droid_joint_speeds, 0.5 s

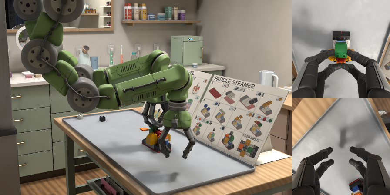R joints 17 -26 59 72 132 131 -26, 419 -300 898, 0 0 -100, -79 62 0, 42, tips 18 -29 147, 18 29 146, -18 29 147, -18 -29 146. L joints -31 17 21 72 126 140 -22, 492 -51 922, 0 0 -100, 100 1 0, 25, tips 19 19 146, 18 -22 146, -18 -4 140, -18 6 141. Torso joints 797. Base. Camera -249 -1289 1348, 48 85 -21, 87 -49 0

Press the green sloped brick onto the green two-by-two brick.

[0.00, 0.01, 0.00, -0.01, 0.00, 0.00, 0.00, 0.67, 0.000, 0.000, 0.000, 0.000, 0.000, 0.000, 0.000, 0.000, 0.000, 0.000, 0.000, 0.000, 0.00, 0.02, -0.06, -0.02, 0.07, -0.09, 0.07, 0.92, 0.000, 0.000, 0.000, 0.000, 0.000, 0.000, 0.000, 0.000, 0.000, 0.000, 0.000, 0.000, 0.000, 0.000, 0.000, 0.000]
